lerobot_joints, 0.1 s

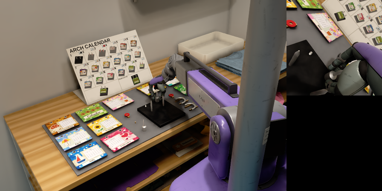R joints 28 81 136 29 -56 -55, 690 -243 49, -1 -2 -100, 96 27 -2, 21, tips 15 30 122, 23 65 123, 7 66 123, -9 31 78, -18 33 69. Torso joints 687. Base. Camera -244 536 785, 69 -51 -51, -63 -78 -6
{"j1.pos": 27.8, "j2.pos": 81.1, "j3.pos": 136.5, "j4.pos": 28.6, "j5.pos": -56.4, "j6.pos": -54.7, "grip.pos": 22, "thumb_x.pos": 14.7, "thumb_y.pos": 29.9, "thumb_z.pos": 121.6, "index_x.pos": 23.5, "index_y.pos": 65.2, "index_z.pos": 122.9, "middle_x.pos": 6.6, "middle_y.pos": 65.9, "middle_z.pos": 123.0, "ring_x.pos": -8.7, "ring_y.pos": 31.3, "ring_z.pos": 78.2, "little_x.pos": -17.9, "little_y.pos": 32.6, "little_z.pos": 69.4, "t1.pos": 687.3, "forward.pos": 0.0, "left.pos": 0.0, "turn_left.pos": 0.0}

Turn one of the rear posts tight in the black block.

{"j1.pos": 30.1, "j2.pos": 81.6, "j3.pos": 184.0, "j4.pos": 36.7, "j5.pos": -72.8, "j6.pos": -80.8, "grip.pos": 22, "thumb_x.pos": 14.7, "thumb_y.pos": 30.0, "thumb_z.pos": 121.6, "index_x.pos": 23.5, "index_y.pos": 64.5, "index_z.pos": 122.9, "middle_x.pos": 6.6, "middle_y.pos": 65.6, "middle_z.pos": 122.9, "ring_x.pos": -8.6, "ring_y.pos": 31.0, "ring_z.pos": 77.2, "little_x.pos": -17.7, "little_y.pos": 32.7, "little_z.pos": 70.1, "t1.pos": 687.3, "forward.pos": -0.2, "left.pos": 0.1, "turn_left.pos": 0.0}
